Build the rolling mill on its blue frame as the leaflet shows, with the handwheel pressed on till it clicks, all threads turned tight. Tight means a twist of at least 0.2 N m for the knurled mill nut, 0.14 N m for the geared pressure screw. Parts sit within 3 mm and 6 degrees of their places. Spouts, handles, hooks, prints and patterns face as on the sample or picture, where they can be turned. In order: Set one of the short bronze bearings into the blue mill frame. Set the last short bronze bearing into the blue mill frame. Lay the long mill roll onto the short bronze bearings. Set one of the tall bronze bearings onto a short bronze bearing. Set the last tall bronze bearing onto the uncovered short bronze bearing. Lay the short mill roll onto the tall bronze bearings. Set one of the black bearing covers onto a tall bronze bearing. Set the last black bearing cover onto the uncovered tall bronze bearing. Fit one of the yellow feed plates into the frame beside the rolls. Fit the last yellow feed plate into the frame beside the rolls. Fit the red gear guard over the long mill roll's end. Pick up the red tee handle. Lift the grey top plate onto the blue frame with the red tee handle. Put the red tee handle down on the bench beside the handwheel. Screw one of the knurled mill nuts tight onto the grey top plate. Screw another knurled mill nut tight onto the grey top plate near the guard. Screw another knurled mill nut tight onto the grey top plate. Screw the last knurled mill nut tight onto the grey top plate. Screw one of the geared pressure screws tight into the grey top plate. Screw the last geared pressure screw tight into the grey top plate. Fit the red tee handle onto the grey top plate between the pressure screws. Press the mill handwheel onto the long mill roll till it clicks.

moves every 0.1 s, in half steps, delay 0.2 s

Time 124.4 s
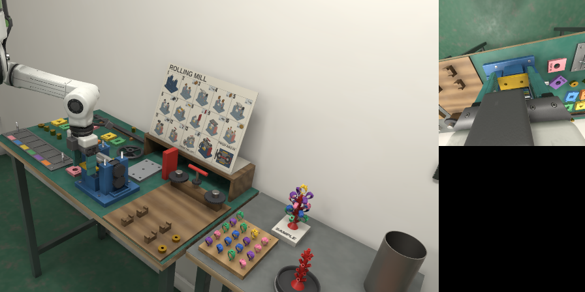C527 R408656493500600500421500561065e328581504

R510516511
R506516509
R504516505
R502514501
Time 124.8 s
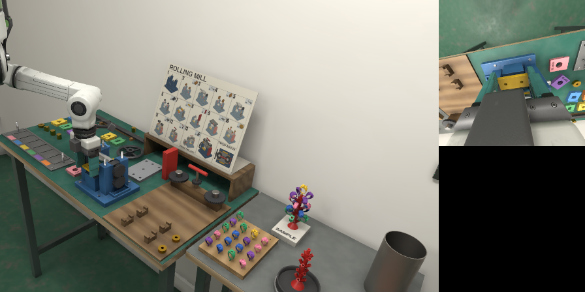C527 R410659495500600500421500561065e329582505

R500508500
R500502500500500500500
hold
hold
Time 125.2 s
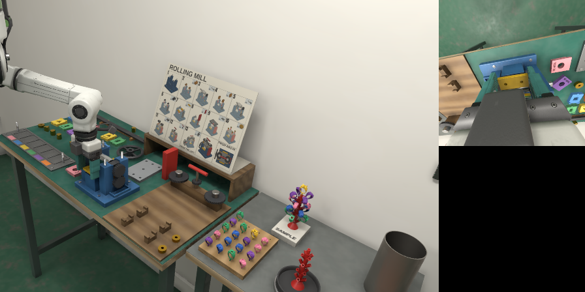C527 R410662495500600500421500561065e330583504

R500502500
R500506500
R500508500
R500508500500500500510
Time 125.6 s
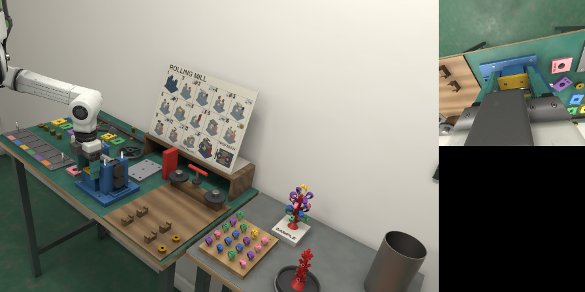C527 R410662495499600500421500561065e330584504

R500504500500500500508
hold
hold
hold
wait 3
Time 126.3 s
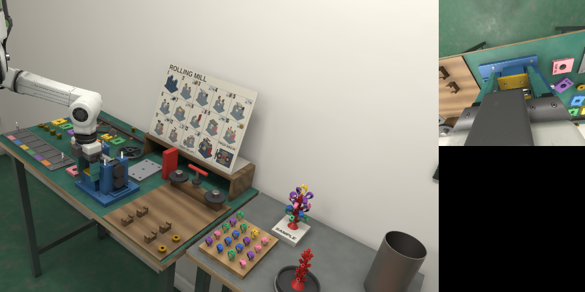C527 R410664495500600500421500561065e330584504

hold
hold
R499498497
R495484492
R489468484500498500500
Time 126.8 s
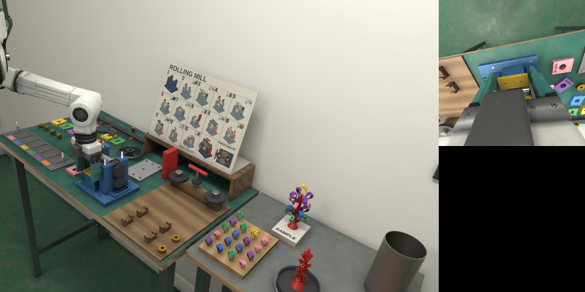C527 R410664495499600500421500561073e330584504

R483454474500486500500
R482444468500474500500
R497426470500464500500
R520414482500456500493
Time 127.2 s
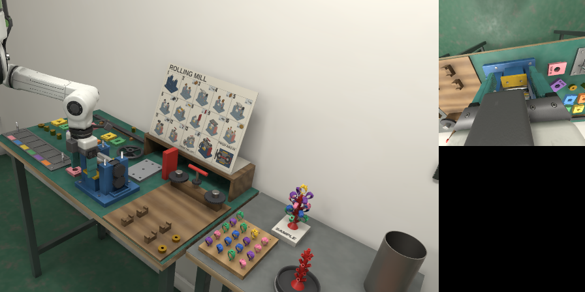C527 R407654490500600500415500553073e326581503

R552422503500454500500
R575440527499454502500
R589458542499452502500
R594472550500452500500
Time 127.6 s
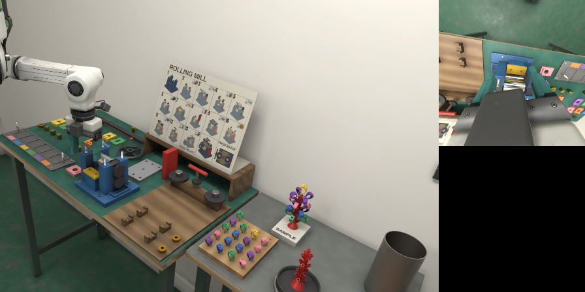C527 R416638490500600500403500523066e335580509

R593482554501454498500
R591488558501454498500
R589496561500452500500
R590502564502452501500
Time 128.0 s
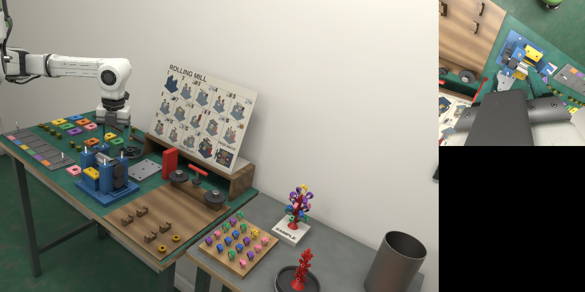C527 R433634500500600499400500492066e350581515

R587506565503454499500
R586512566503454499500
R582518569501454498500
R581524568501454498500e577500500
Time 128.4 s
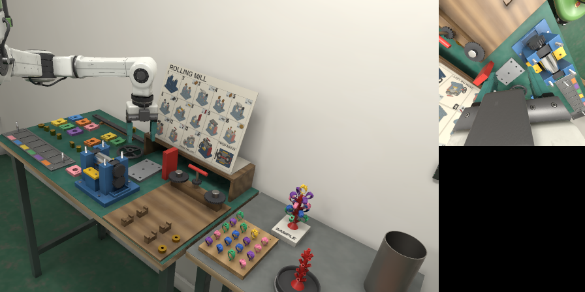C527 R452634514499600499409499458066e368582518

R572530570503454499500e574498498
R565534567503458499500e570502493
R545536549503470499500e550508491
R525532529503482499500e529512492
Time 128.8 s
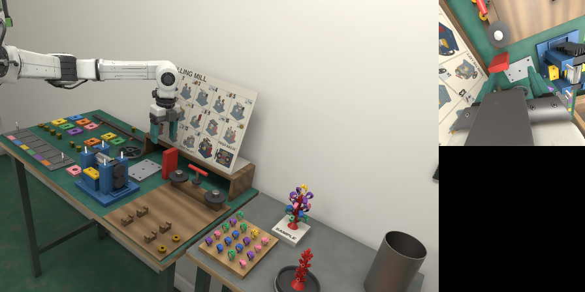C527 R469640528499600499429499430066e385582518

R510520515e509508496
R503508507501498498500e498502499
hold
hold
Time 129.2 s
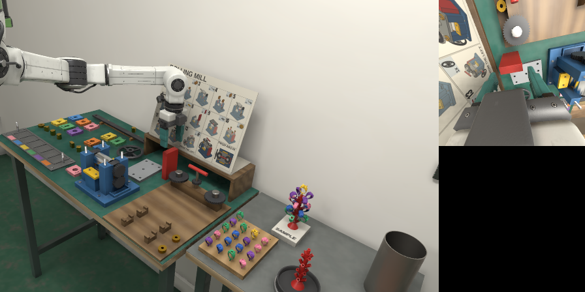C527 R474646534499600500438499422066e393584517

hold
hold
R503514499
R503530499
R503536499
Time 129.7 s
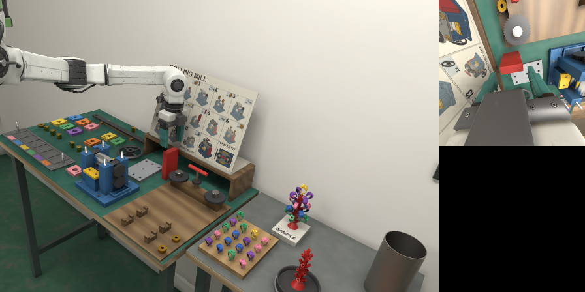C527 R474646534500600500438500422066e393584517

R499534502
R500532500
R500528500
R500516500
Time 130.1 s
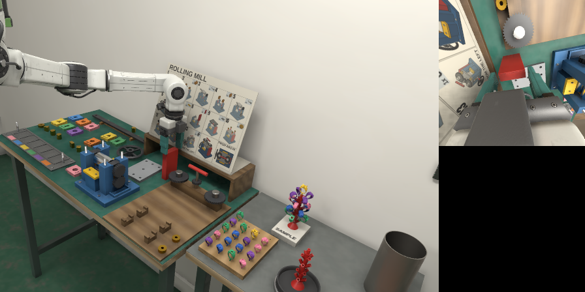C527 R474654534500600500438500422066e394588515

hold
R500500500
R500500500500500500460
R500500500500500500460
R500498500500500500460
hold
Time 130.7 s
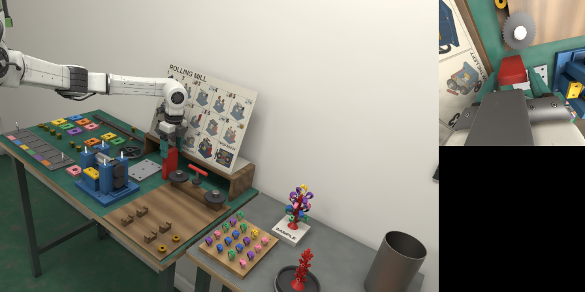C527 R474657534500600500438500422066e394589515

R498498499500500500460
R499500497500500500490
R500500500500500500490
R500500500500500500490
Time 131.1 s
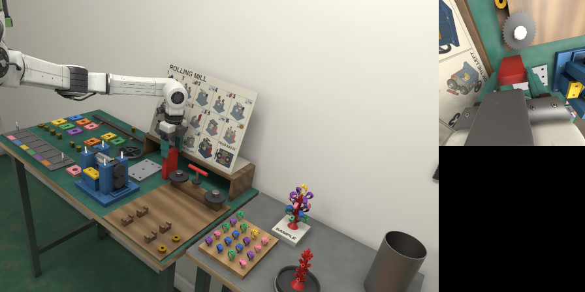C527 R474657534500600500438500422059e394589515

hold
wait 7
R500484500
R498464496
R487444487e477472514
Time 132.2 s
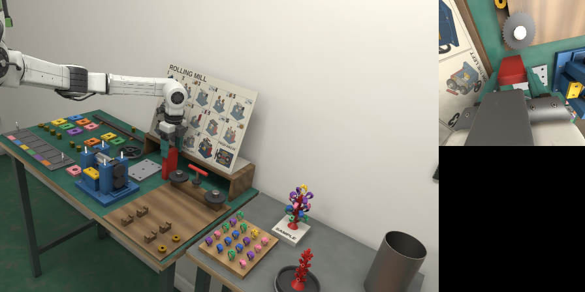C527 R474656534500600500438500422059e394589515

R473432474
R460426457
R452426445
R444428438
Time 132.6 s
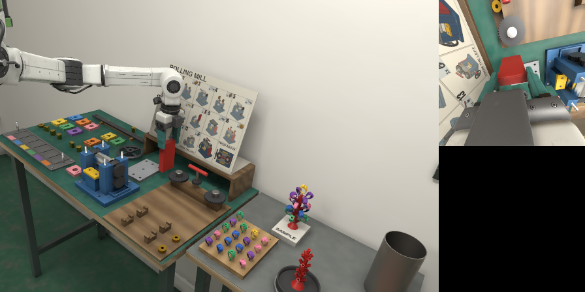C527 R470644530500600500438500422059e390585517

R442430437
R441434436500498500500e447464510
R437436434e446450512
R437440431e447444510
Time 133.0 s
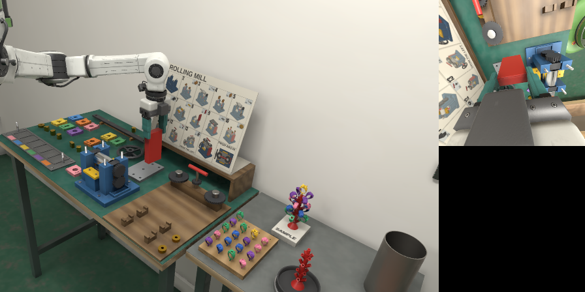C527 R458629517500600500438501422059e378582519

R436448428e449446507
R434464427e451466500
R437482431e453478497
R456508452e469476497
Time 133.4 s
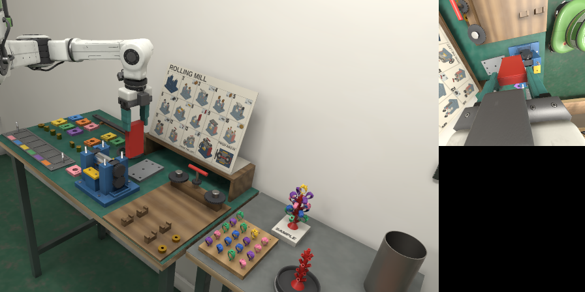C527 R443617501501600501439501421059e363569521

R478526478e482488499
R494522491
hold
hold
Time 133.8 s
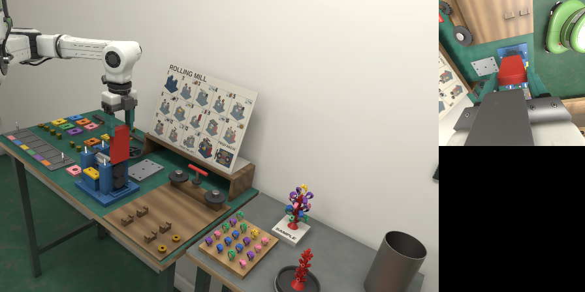C527 R437620494500600500438500421059e359567520

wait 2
R503520499501500503500
R504542498504500505500
R506562494508500507500
R508574491512500507500
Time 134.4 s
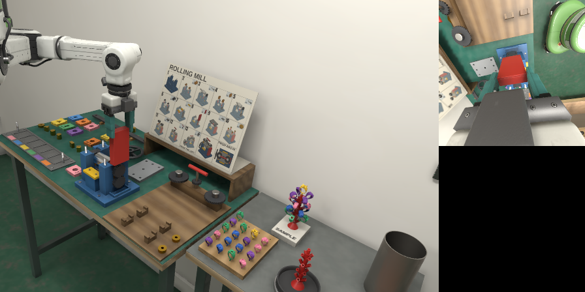C527 R437622494499600501438500421059e359568520

R507578488515502509500
R507572488515502509500e547524500
R505554491513500506500e538514499
R500538496508500502500
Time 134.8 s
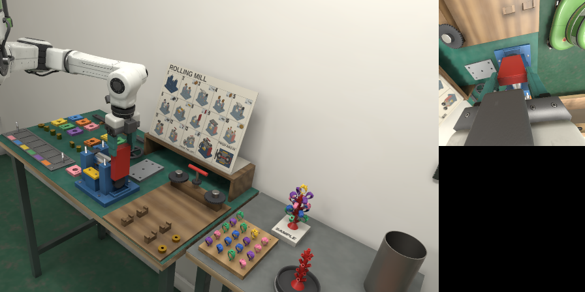C527 R439639492493599510438503422059e369576520

R499526497503500502500
R500520500
R500514500
R498508499
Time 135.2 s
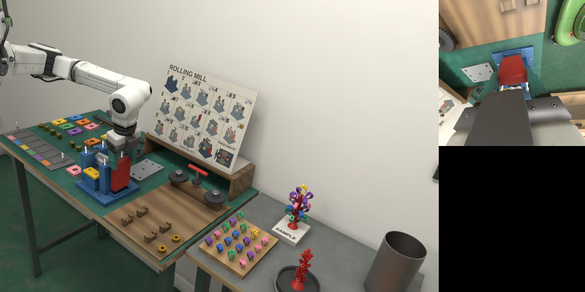C527 R439647491490598515438506422059e372578520

R499504497
R499500495
R499498495
R498500496497500498500
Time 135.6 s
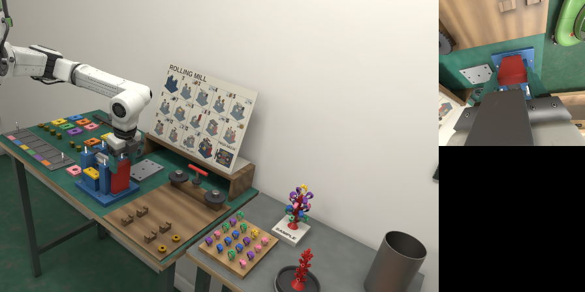C527 R439650491490598515438506422059e372579520

R496502502490500497500
R495502509484498495500
R493504512484498492500
R490506513485500491500
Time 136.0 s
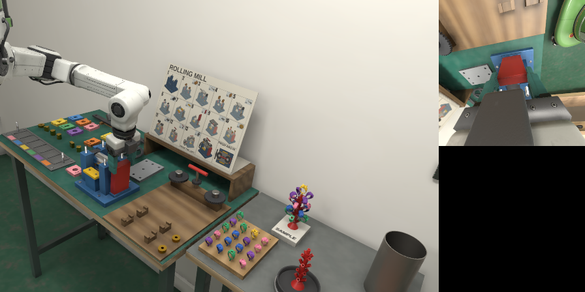C527 R439650491492599513438505422059e370580519

R493504508490500494500
R498500503
hold
hold
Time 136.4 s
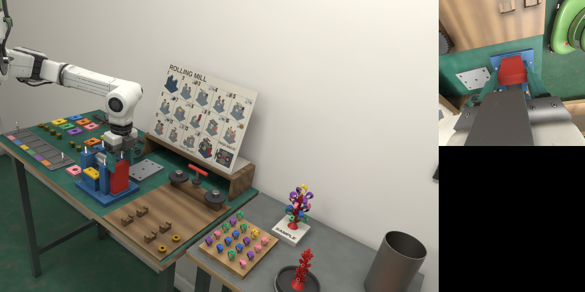C527 R437651494497600503438501421059e361581517

R497502505495500497500
R495506509494500494512
R496504507496500495500
hold
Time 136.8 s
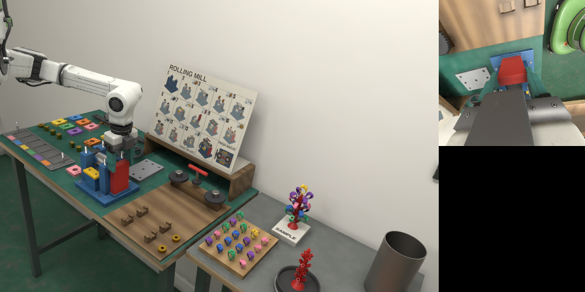C527 R437651494498600502438500421059e360582517

hold
R500504500
hold
R500496500
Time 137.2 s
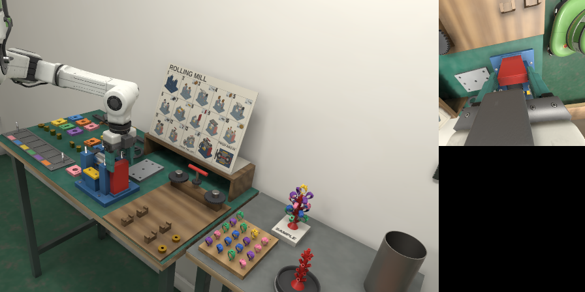C527 R436652495500600500438500421071e357583516

R500480500
R501462498
R512454500
R528456503
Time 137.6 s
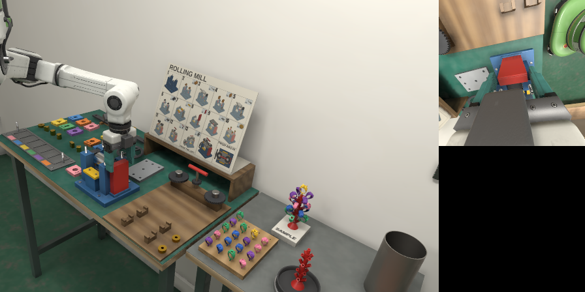C527 R436650495500600500438500421071e357582517

R562470510
R592484514500498500460e591488516
R608496514500498500460
R612502516500500500460
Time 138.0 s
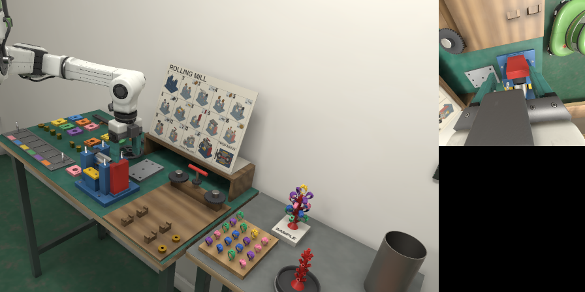C527 R446642496500600500438500421071e370577520

R613508515501500498500
R613512515501498498465
R610516515
R609520517e602500475
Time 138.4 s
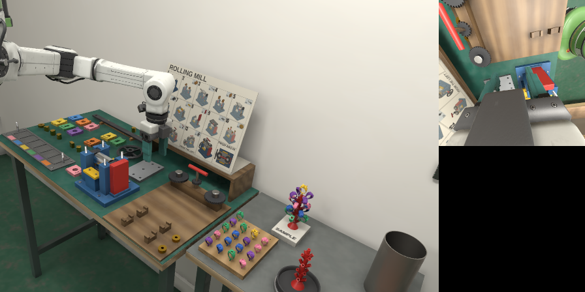C527 R470642500500600500439499421048e393578519

R606526518e599500469
R598530515e592502464
R566536510e561514469
R534536506e530514481
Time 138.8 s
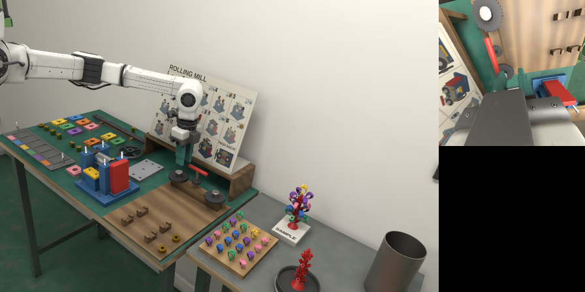C527 R490646503499600499440499420027e409578514

R510524503e510510492
hold
hold
hold
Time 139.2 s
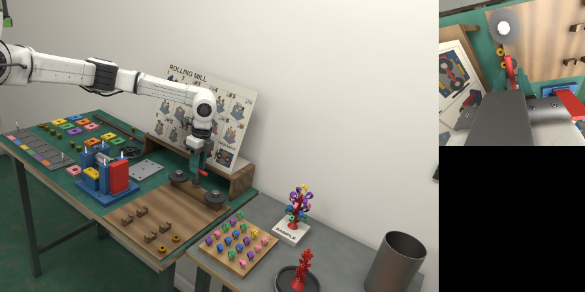C527 R500653504499600500440499420027e419581509

hold
R502520501
R504540500
R504548498
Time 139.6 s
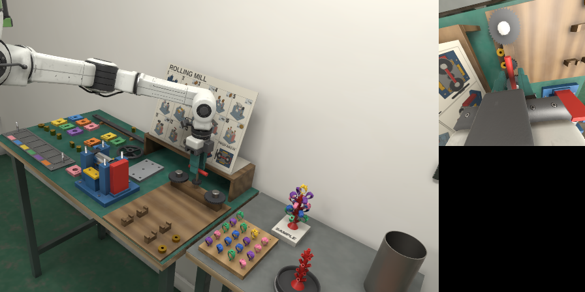C527 R500653504500600500440500420027e418581509

R503540499
R500524500
hold
hold
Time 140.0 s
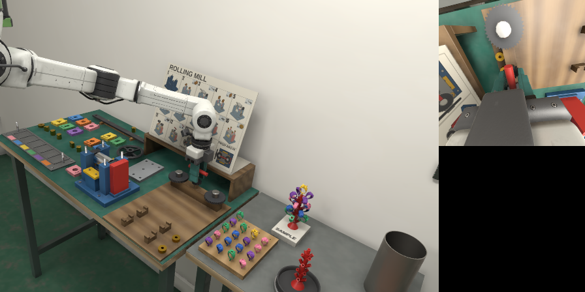C527 R500663504500600500440500420027e420585507

R500498500500502500473
hold
R500498500500500500500
hold
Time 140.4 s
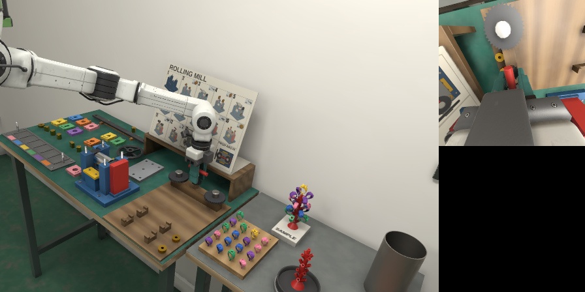C527 R500663504500600500439500421027e420586506

hold
hold
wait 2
R500480500
R497460501
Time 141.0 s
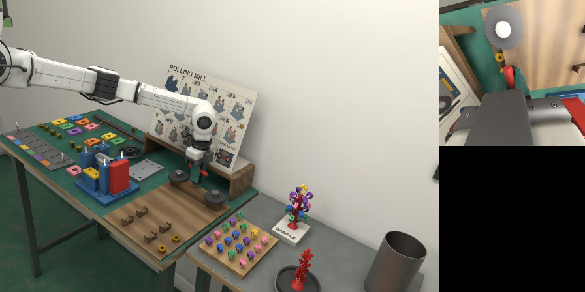C527 R500663504500600500439500421016e420586506

R479446508499496497500
R457444516498494496500e446476535
R430456530499492495500e417482541
R408478536496490495500e396498537
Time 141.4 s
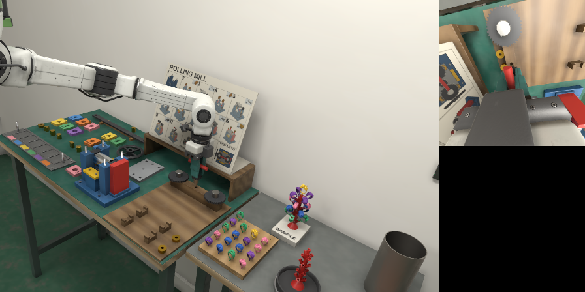C527 R498655505501600500441501420016e413582511

R398494541496490495500e384508530
R398506541496490495500e385512519
R398514541496490495500e384516509
R398518541496490495500e388520500
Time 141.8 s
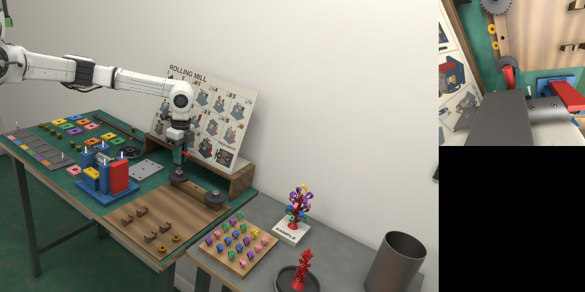C527 R478651513506600498446501416016e390583518

R399524539496490495500e390520492
R402528539496490495500e396518486
R407534537496490495500e403520479
R414538534496490495500e415522474
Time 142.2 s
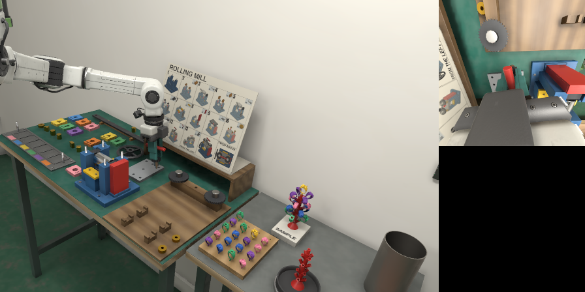C527 R459655521509599496452501412016e372586517

R439538524498494496500
R464534513498496499500
R487520506
hold
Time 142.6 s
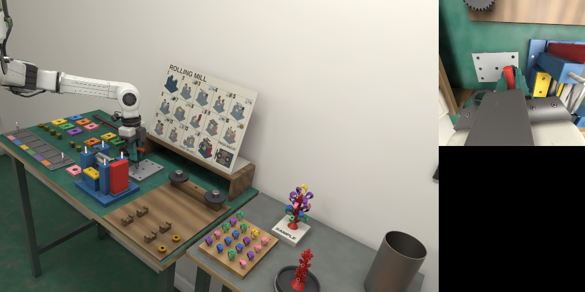C527 R441664528514599494458500409016e354592512

hold
hold
hold
R498508499
R497516501
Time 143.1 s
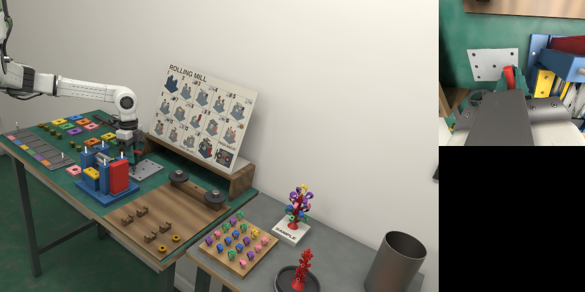C527 R440665529514599494459500409016e353592511

R497516501499500497500
R499512502
R496508502
hold
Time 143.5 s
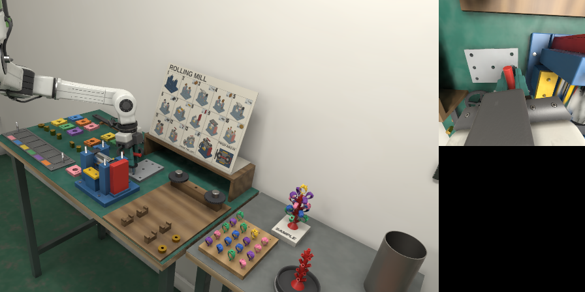C527 R440669529515599493459500409016e353594511

R496502502
R497502501501500503500
R497502501502500504500
R500498500503500507500
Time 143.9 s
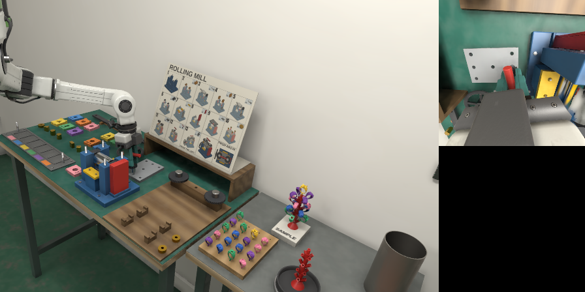C527 R439669529515599493459500409016e353594510

R503498499506500513500
R507500497507500519500
R508502495508500517500
R507502497506500513500
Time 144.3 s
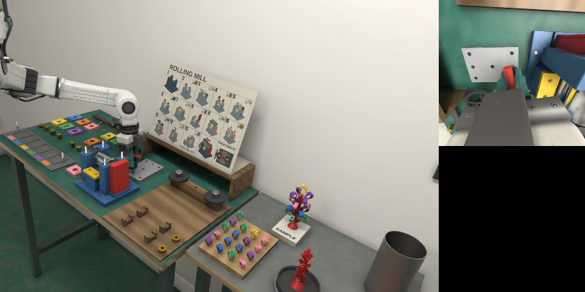C527 R439670529508600497459500409016e355593512

R504500498505500508500
hold
hold
hold
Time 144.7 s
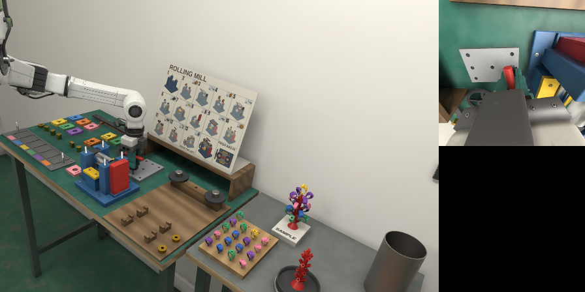C527 R440670528499600501459501409016e362591514

R500504500498500499500
R500508500499500497500
R498506499506500494500
R498500499512500491500
R500496500519500488500e474494496
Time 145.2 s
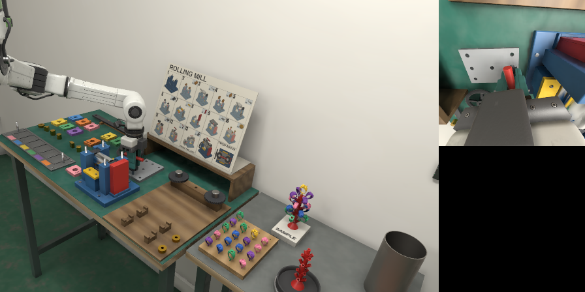C527 R440671528500600501459500409016e362591514

R501494503522500487500
R502488501516500493500
R500480500507500497500
R502468501
